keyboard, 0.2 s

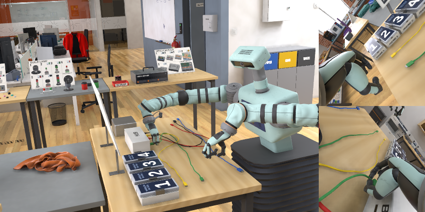R -56 664 1575, 0 100 0, 28 0 -96, 0, tips 15 30 90, 17 43 92, 5 37 54. L 183 564 1175, 0 100 0, 96 0 28, 15, tips 14 -20 90, 14 -58 92, 5 -37 62. Base. Camera 696, -2 28 96, 100 5 0

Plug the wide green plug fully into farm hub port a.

R> a2 s1 middle 0 1 -2
